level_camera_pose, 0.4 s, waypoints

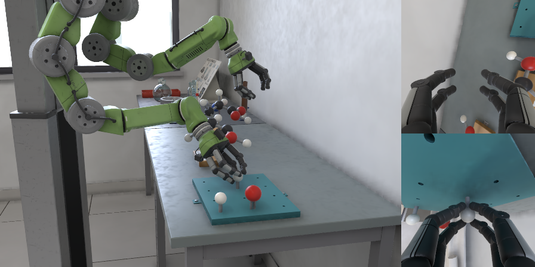R 103 403 1057, 58 64 -50, 65 0 76, 5, tips 19 -11 147, 18 10 147, -18 11 147, -18 -12 147. L 200 207 1366, 53 84 -8, -80 47 -37, 47, tips 18 31 146, 18 -31 146, -18 -31 146, -18 31 146. Base. Camera 444, 0 26 97, 100 0 0
R526601514558564450565500576005t500500500i500500500m500500500r500500500 L550552591553584492420547463047t500500500i500500500m500500500r500500500 B500500500

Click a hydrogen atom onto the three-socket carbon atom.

R526601514558564450565500576000t500524486i500465477m500465477r500535477 Lt500501500m500499500
